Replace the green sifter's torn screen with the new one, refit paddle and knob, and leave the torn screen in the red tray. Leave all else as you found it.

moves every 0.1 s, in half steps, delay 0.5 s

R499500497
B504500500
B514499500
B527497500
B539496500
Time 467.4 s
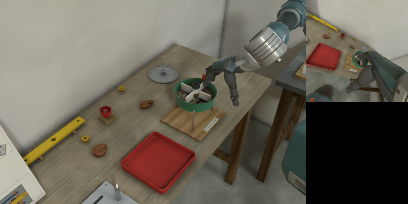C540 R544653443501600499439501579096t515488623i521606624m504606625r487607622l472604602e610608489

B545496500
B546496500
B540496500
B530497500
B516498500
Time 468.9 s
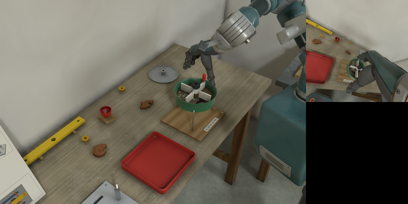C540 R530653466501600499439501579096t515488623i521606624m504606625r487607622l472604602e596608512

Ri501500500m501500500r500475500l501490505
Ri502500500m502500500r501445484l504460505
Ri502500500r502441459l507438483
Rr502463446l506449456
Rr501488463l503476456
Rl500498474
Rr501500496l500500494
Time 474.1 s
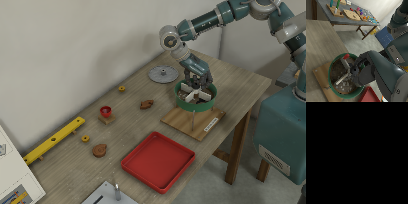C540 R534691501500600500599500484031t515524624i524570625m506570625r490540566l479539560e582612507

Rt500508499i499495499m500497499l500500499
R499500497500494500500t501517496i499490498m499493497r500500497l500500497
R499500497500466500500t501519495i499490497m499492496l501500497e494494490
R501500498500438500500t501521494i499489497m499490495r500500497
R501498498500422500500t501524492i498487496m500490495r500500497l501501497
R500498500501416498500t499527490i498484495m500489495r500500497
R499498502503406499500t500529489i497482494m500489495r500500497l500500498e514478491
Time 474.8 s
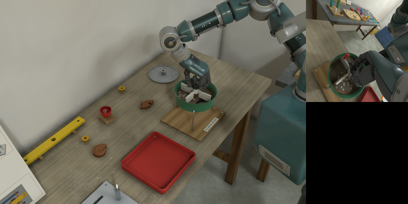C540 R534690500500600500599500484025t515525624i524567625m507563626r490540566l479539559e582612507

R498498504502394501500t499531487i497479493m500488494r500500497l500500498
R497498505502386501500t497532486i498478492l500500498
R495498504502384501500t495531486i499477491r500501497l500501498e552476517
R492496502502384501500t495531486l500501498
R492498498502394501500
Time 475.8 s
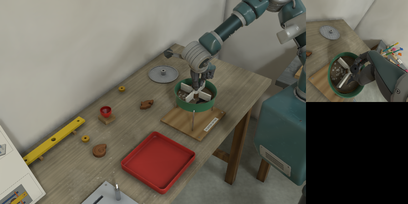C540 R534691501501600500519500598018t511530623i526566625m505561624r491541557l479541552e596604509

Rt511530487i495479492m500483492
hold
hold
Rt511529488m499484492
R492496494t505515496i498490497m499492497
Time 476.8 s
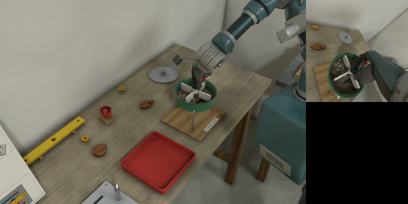C540 R535691501501600501498499600019t511530623i525567625m506562624r490543556l478542551e599604510

R498500487t503490500i499508499m501508499r500498503l500499501
R497500480t504491501i498509499m501509499r500498506l501498505
R481500476i498508499m501508499r500498506l500499504
R464500478t502498501i498504500r500500503l500499503e466500482
R463500476i499500500r500500502l501498503
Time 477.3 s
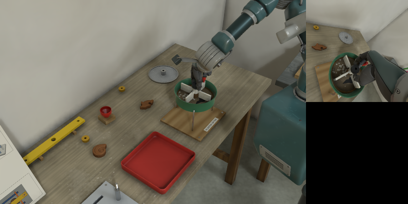C540 R534690501500600500498500600026t510528623i526570626m506568626r490543556l478542551e599604510

R476500469t501500500i500496500m500495499r500500502l501499503
R493498462i501495500m500493499
R506500463m499490499r500500502l500500502
R529500463m498488499r500500502
R550500470m497487498l500500501
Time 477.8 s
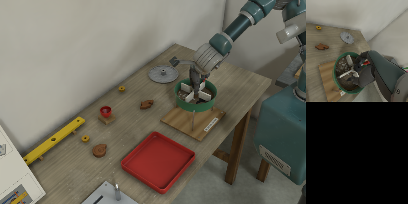C540 R530690497500600500498500600048t514518624i523580625m507583625r490540562l478540556e593603507

R564502491m497490498r500500501
R560504514m498496500
R539502530m498500501
R521502534m499504502
R502502535i500508501m500505501
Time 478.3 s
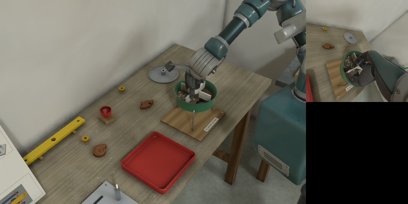C540 R529690489499600501496499600042t515518624i524575625m509576625r490540565l478538559e592602505

R488502532i501511502m501504501
R468502526i501513502
R453500516
R444498499i502505501e463504485
R447498485i502499500
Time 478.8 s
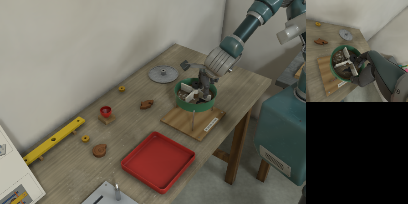C540 R541690493500600501498499600036t515518624i523567624m505572625r490540566l478539559e601602509

R464498474i500496499
R479500466i500494499
R495500463m500491498
R507500461i500498500m499488498
R529500463m498487497
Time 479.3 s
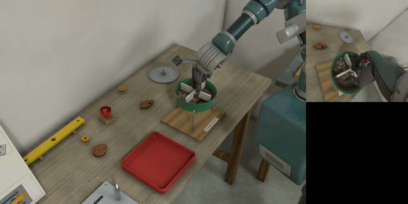C540 R532690498501600500499500600046t515518624i524581626m506579626r490540566l478539559e595603508

R550500470m497487497
R564502491m498492498
R559504513m498498500
R537502529m499502501
R520502535m500506502
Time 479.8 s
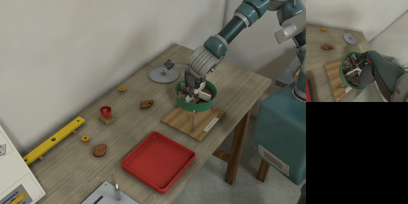C540 R528690491500600501497499600044t515518624i524575625m509579626r490540566l478539559e591602505

R502502535i500508501
R488502532i501512502m501504501
R469500524i502513502
R453500516i502511501
R444498499i503506500e464506487
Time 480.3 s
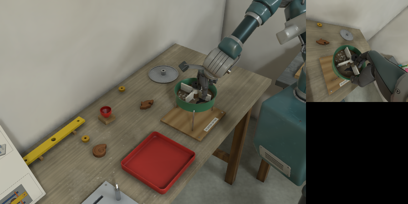C540 R540690492500600500498500600035t515518624i523568624m505570624r490540566l478539559e600601509

R447498485i502500500e459502483
R464498474i500496500
R478500468i499494500m500494499
R495500463m500491498
R502500462m499488498
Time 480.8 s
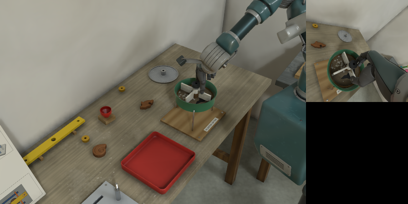C540 R534690499500600500499500600044t515518624i524581626m506575625r490540566l478539559e597603509

R496500473m498487498
R486500492m497488498
R485500524
R499500549m499500500
R534498552m500504501
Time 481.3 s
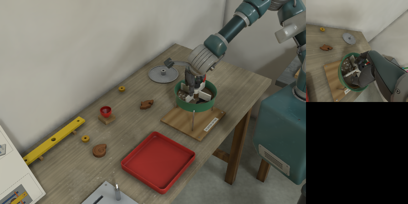C540 R527690493500600500498500600046t515518624i524576626m509583626r490540566l478539559e591603505

R559500538500508500500m501505501
R552500517500544500500m501504501e513494500
R523498503500586500500e462500478
R498498495500610500500e435512470
R494500494500616500500
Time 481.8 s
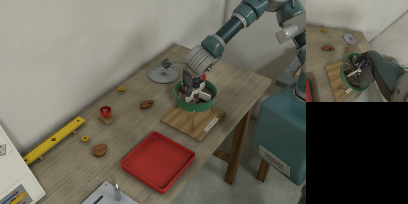C540 R526690497500600500498500600039t515518624i524576626m506570624r490540566l478539559e594604508

R500500496500616500500
R502500496500616500500t500502501i500496500m500497500e462526495
R500500496500614500500t500505501i500494500m500494500
R500500496500614500500t500505500i500494500
R499500497499614502500t500506500i500494500m500494500e500524518
